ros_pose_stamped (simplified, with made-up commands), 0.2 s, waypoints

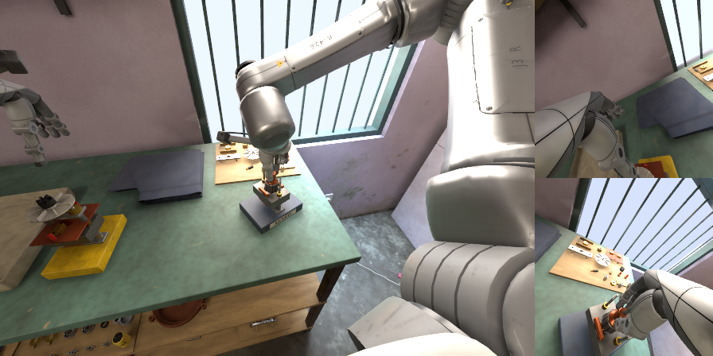R 502 -242 147, 1 -1 -100, 76 -65 1, 14, tips 16 36 135, 26 65 135, 7 67 136, -11 47 60. L 659 190 275, 0 0 -100, -100 0 0, 104, tips 9 10 133, 25 -112 135, 6 -113 135, -11 -113 131. Base. Head -27 41. Camera 131 -39 496, 67 -35 -65, -46 -89 0
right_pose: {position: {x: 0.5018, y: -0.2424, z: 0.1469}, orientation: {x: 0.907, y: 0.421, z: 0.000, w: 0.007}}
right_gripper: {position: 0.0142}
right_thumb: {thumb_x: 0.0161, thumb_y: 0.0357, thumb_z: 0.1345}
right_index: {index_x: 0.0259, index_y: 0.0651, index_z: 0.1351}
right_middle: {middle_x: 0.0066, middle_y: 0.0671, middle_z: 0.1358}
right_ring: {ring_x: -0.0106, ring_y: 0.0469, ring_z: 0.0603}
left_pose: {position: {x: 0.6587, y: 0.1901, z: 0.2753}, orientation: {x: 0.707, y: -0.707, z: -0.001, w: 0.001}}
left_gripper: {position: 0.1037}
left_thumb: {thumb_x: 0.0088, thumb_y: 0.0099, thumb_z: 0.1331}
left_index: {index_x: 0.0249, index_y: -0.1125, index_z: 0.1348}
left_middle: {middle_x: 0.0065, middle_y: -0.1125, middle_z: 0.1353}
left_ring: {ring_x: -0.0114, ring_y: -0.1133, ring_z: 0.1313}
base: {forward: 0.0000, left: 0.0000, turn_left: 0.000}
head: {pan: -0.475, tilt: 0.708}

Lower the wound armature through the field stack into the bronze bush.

right_pose: {position: {x: 0.5012, y: -0.2426, z: 0.1441}, orientation: {x: 0.907, y: 0.421, z: 0.000, w: 0.008}}
right_gripper: {position: 0.0003}
right_thumb: {thumb_x: 0.0141, thumb_y: 0.0537, thumb_z: 0.1285}
right_index: {index_x: 0.0239, index_y: 0.0580, index_z: 0.1332}
right_middle: {middle_x: 0.0065, middle_y: 0.0567, middle_z: 0.1310}
right_ring: {ring_x: -0.0106, ring_y: 0.0469, ring_z: 0.0604}
left_pose: {position: {x: 0.6586, y: 0.1901, z: 0.2753}, orientation: {x: 0.707, y: -0.707, z: -0.001, w: 0.001}}
